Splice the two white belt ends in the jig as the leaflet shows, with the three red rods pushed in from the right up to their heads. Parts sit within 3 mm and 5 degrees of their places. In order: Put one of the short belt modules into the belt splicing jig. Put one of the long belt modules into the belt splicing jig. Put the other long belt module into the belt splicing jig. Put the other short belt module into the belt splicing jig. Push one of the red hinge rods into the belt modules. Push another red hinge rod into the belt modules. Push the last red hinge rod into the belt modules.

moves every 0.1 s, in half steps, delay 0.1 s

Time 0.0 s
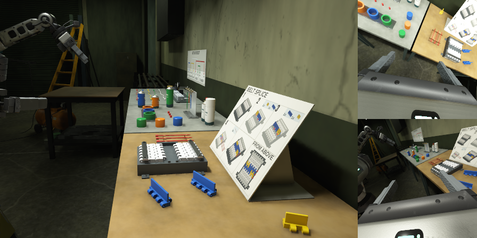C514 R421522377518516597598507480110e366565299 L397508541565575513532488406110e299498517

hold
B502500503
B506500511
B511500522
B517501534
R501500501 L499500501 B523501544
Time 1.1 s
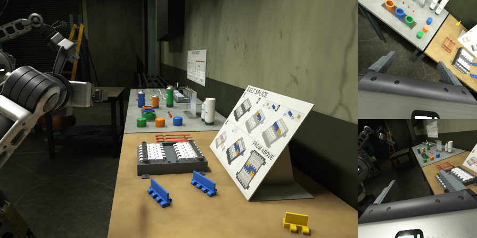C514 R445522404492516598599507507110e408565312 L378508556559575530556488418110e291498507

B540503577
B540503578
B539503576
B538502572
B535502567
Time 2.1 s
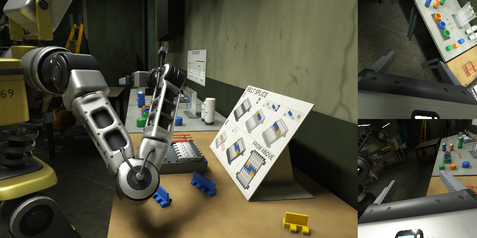C514 R467523470444516581583507555110e483565375 L334508568537575555589488457110e282498481

L500500500 B507500513
R500500497 L503500500 B502500502
B499500493
B499500485
B500500477
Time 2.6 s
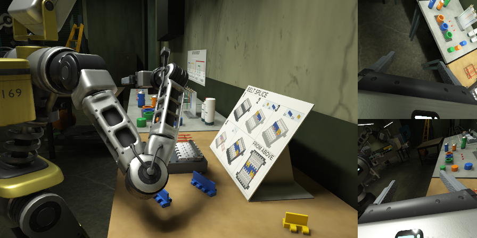C514 R467523471443516581582507556110e485565378 L334508569536575555590488457110e282498481

R503500500 L501500501 B501500470
B501500462
L501498501 B500500455
B500500448
B500500442
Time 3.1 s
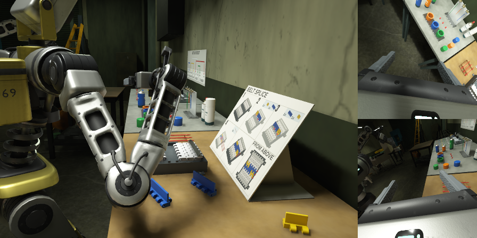C514 R472523460455516588590507544110e477565367 L354508576544575549583488445110e290498495

R500500500 B500500437
B500500432
L501500499 B500500428
B500500424
B500500421
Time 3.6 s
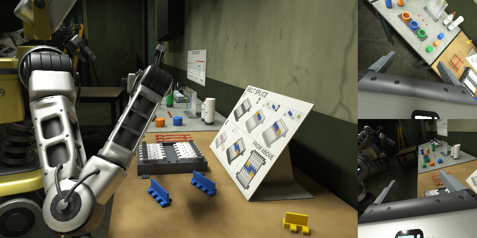C514 R476522439479516597598507520110e458565348 L392508581555575537566488426110e308498518

L500500500 B500500419
B500500419
B500500418
R499500499 B500500418
B500500420
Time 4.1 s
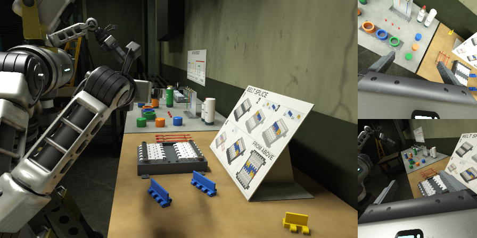C514 R474522412510516598599507489110e429565331 L437508574563575518540488409110e338498540

R500500500 B500500422
B500500425
B500500429
B500500433
B500500438
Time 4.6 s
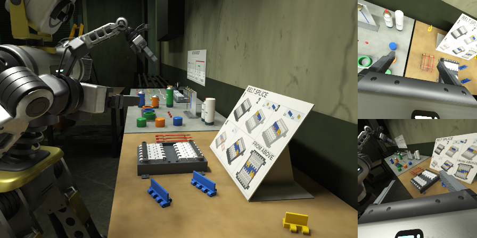C514 R465522390538516591592507461110e398565325 L476508555566575499513488402110e372498551

B500500443
B500500450
L499500501 B500500457
R501500501 B500500464
B500500471
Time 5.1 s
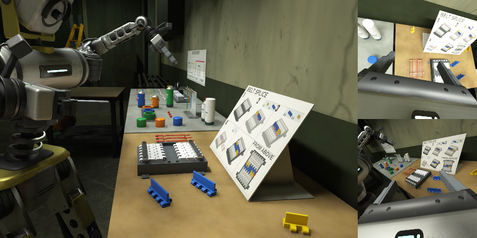C514 R455522376555516582582507444110e375565326 L498508537564575486493488401110e396498553

B500500479
L499500501 B500500487
hold
L499500501
hold
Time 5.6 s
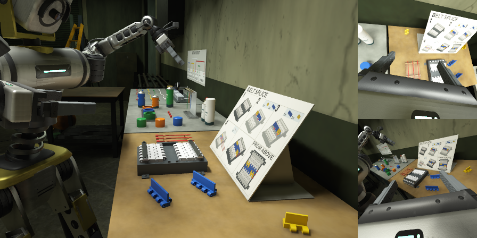C514 R452522373559516579579507439110e368565328 L503508531564575483488488402110e405498552

hold
hold
L517518503501498501495
L535538504501496501488
L554556505501496501500
L564566506504496501492
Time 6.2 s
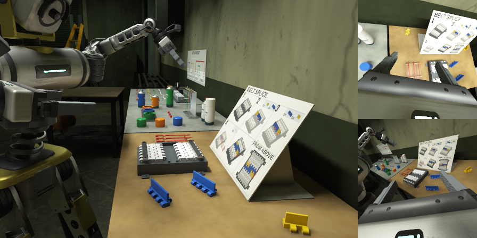C514 R452522373559516579579507439110e368565327 L507512531563576484489489401098e406498552

L569572506506494503500
L569574506503494503492
L568574507503494503500
L568572507504494501492
L571574507504494501500
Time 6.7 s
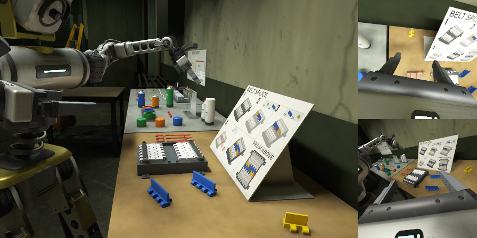C514 R452522373559516579579507439110e368565327 L525531533562578490494492401082e421498554

L571574507504494504492
L569574506504492504500
L569572506504492501492
L569572509504494501500
L571572507504494501492
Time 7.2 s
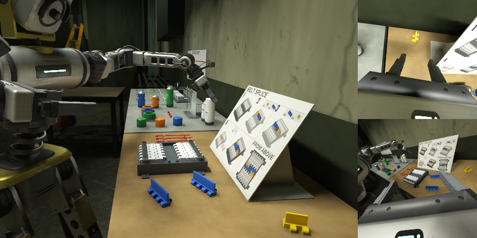C514 R452522373559516579579507439110e368565327 L546553535560580497501496400058e445506552

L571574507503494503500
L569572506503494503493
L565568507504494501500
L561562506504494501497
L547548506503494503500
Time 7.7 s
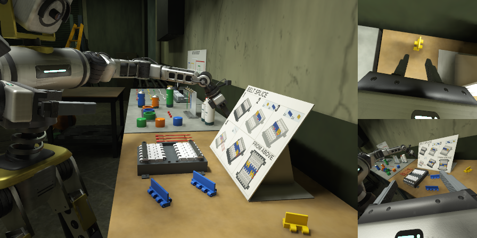C514 R452522373559516579579507439110e368565327 L563571537558581502505498400043e460517545

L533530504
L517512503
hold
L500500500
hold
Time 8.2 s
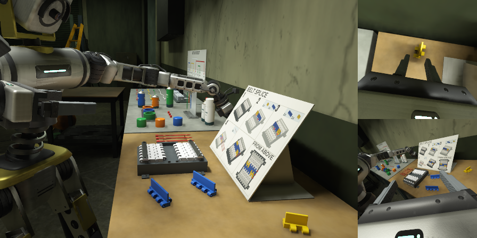C514 R452522373559516579579507439110e368565327 L571579538557582504508500400040e468523539

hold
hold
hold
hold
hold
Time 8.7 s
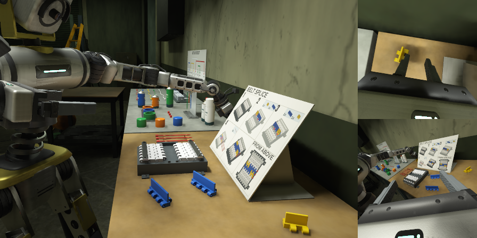C514 R452522373559516579579507439110e368565327 L570579538557582504508500400040e468523539

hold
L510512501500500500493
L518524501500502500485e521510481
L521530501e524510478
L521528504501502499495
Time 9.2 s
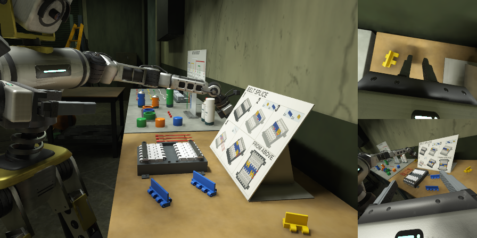C514 R452522373559516579579507439110e368565328 L572582538557582504507499400025e470524537

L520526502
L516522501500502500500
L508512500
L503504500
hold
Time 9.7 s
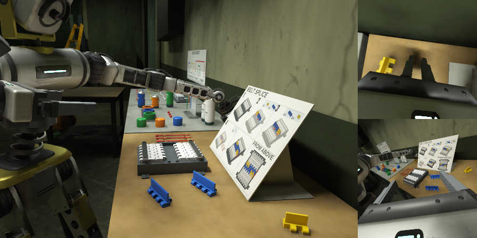C514 R452522373559516579579507439110e368565327 L577588538557582503506500400020e475527532

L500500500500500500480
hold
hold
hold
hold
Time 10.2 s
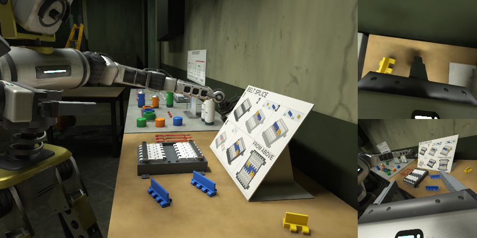C514 R452522373559516579579507439110e368565327 L577588538557582503506500400000e475527532

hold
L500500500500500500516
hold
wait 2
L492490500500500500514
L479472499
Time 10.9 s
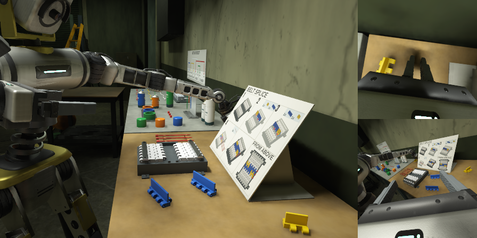C514 R452522373559516579579507439110e368565327 L577588538557582503506500400028e474527533

L473462499500500500510
L474464498
L482476499
L492490500
hold
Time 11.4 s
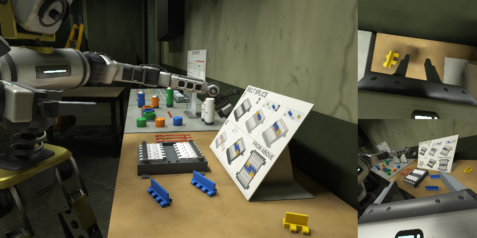C514 R452522373559516579579507439110e368565327 L571580538557582503506500400040e468522539

hold
hold
hold
L488500524500504500500
L473500549501508501500
L459500571500510500500
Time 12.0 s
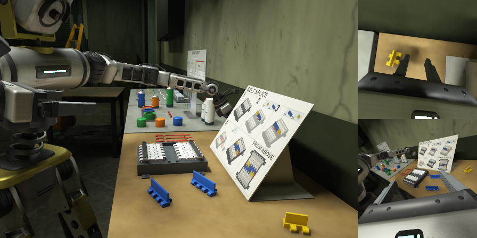C514 R452523373559516579579507439110e368565327 L569580541557582502504500400040e467522540

L456502577500512500500
L463500564500510500500
L475500543500506500500
L488500521
hold
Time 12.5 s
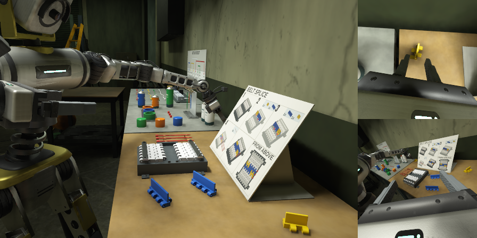C514 R452522373559516579579507439110e368565327 L560580557557582498496500400040e460518545

hold
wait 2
L508512500500500500493
L517524500500500500485
L521530498
L518528498500500500495
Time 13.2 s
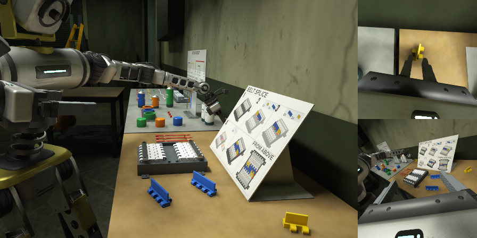C514 R452522373559516579579507439110e368565327 L562583557557582497496500400025e462520544

L517524500
L514520500
L508512500
hold
hold
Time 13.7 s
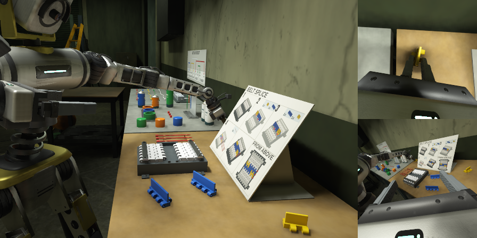C514 R452522373559516579579507439110e368565327 L566589557557582497496500400020e467525539

L500500500500502500480
L500500500
L499500499500500500500
hold
hold
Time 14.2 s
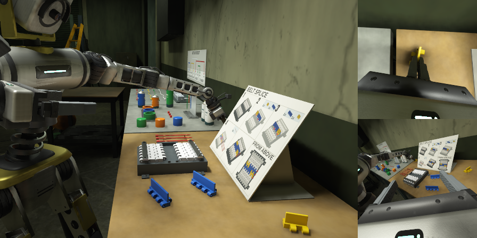C514 R452522373559516579579507439110e368565327 L566588557557582497495500400004e467525539

hold
L500474500500504500500
L496450496500510500500
L471448484500520500500
L444462468500528500500
L423476459500534500500
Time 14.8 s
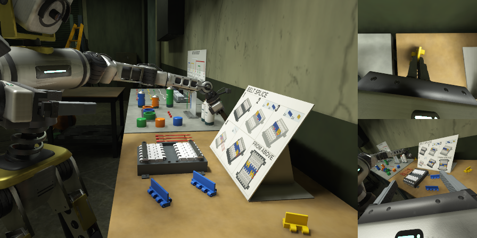C514 R452523373559516579579507439110e368565327 L563581555557582493487500401004e463521543

L410484452500536500500
L404488449499536501500
L404490447499536501500
L406490442499538501500
L407488438499538501500
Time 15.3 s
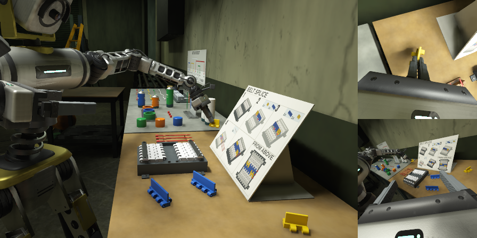C514 R452522373559516579579507439110e368565327 L540575543552582476456501410004e444504552

L414488434499538501500
L419488428500538500500e452478504
L426488421500538500500
L431488416499538501500
L439488411499538501500
